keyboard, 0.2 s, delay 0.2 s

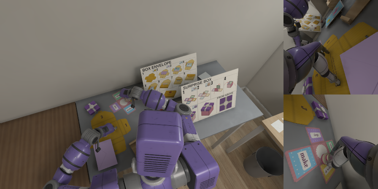R -104 1048 684, 13 94 32, -93 0 38, 12, tips 15 29 124, 15 66 125, 7 45 63, -10 43 56. L -216 1069 429, -19 94 29, -82 0 -57, 73, tips 15 13 122, 15 -106 124, 7 -44 75, -10 -41 66. Base. Camera 1080, 0 83 56, 100 0 0

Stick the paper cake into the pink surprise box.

R> r7 q1 x12 L> r9 x2 thumb 2 0 0
